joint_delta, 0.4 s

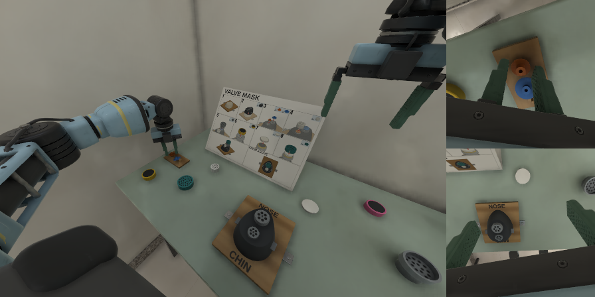R joints 148 6 -86 48 -75 111 -135, 598 -79 315, 0 -1 -100, 0 -100 1, 110. L joints 117 59 -84 72 87 -90 61, 578 485 34, -1 0 -100, 75 -66 -1, 30. Torso joints 329. Base. Camera 217 40 444, 71 37 -60, 46 -89 0

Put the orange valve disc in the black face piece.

L500500500500500501500481 B500500500
